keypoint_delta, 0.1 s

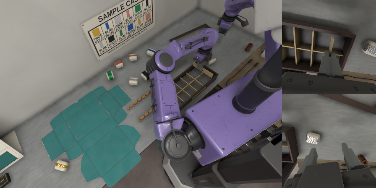R 422 693 782, 0 100 0, 58 0 81, 66. L 279 752 613, 4 100 -5, 77 0 64, 3. Base. Camera 846, -8 86 51, 100 10 0

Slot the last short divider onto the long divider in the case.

R500500500 L500502500497499498504499503 B500500500
